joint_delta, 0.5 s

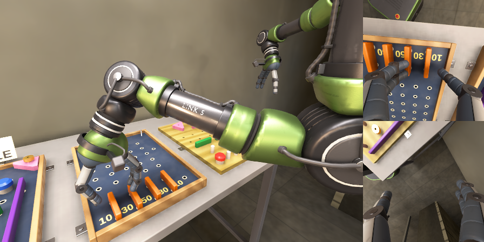R joints -14 73 3 10 -115 15, 685 -52 186, 0 0 -100, 100 0 0, 126, tips 0 -75 146, 12 74 147, -12 74 147. L joints 65 -12 118 -30 -83 -126, 177 545 54, 4 -3 -100, -53 85 -5, 58, tips 0 38 146, 12 -37 147, -12 -38 146. Torso joints 723. Base. Camera -129 412 336, 93 -5 -36, -5 -100 0

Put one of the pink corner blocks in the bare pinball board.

R500500501500500500500 L290508514465436572501t500500500i500499500m500500500 B500500500
